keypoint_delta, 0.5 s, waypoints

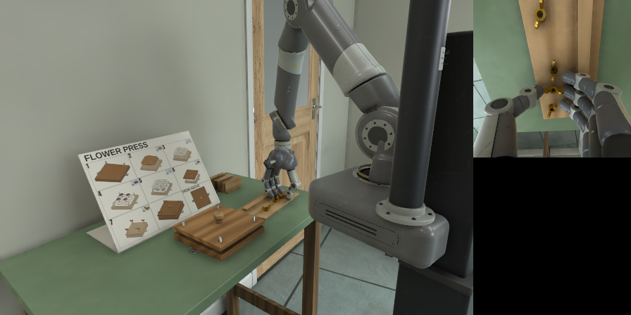R 157 447 1086, 0 100 0, -70 0 72, 34, tips 0 -28 175, 30 25 177, 0 30 178, -30 26 177. Base. Camera 1279, -1 27 96, 100 3 0

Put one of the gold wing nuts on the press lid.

R499486499489499511510499489t500505499i500498500m500491498r500498500 B500500500
